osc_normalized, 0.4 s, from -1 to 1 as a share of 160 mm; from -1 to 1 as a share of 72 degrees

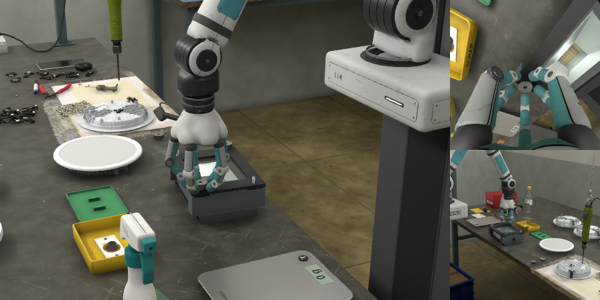R 518 0 91, 0 0 -100, -88 48 0, 35, tips 0 -25 146, 24 -8 147, 15 21 146, -15 21 147, -24 -8 147. Camera 1080 1187 716, -42 -82 -39, -89 46 0

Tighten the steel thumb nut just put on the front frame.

[0.000, -0.004, 0.000, -0.003, 0.002, 0.121, 0.56, 0.000, 0.000, 0.000, 0.000, 0.000, 0.000, 0.000, 0.000, 0.000, 0.000, 0.000, 0.000, 0.000, 0.000, 0.000]
